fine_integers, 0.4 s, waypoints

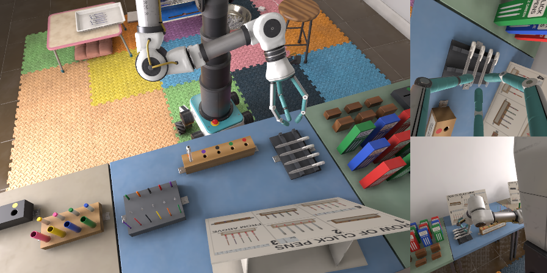R 493 25 878, 60 5 -80, 76 -32 56, 22, tips 0 -17 199, 15 9 199, -15 9 200. Camera 827 -406 1556, -50 20 -84, 43 90 -4
49325,2523,87810,21807,15895,7778,2199,0,-1720,19924,1530,898,19949,-1495,861,19958

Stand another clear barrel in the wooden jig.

51480,8412,82495,20593,17606,4915,2241,0,-1766,19927,1559,854,19970,-1488,863,19963
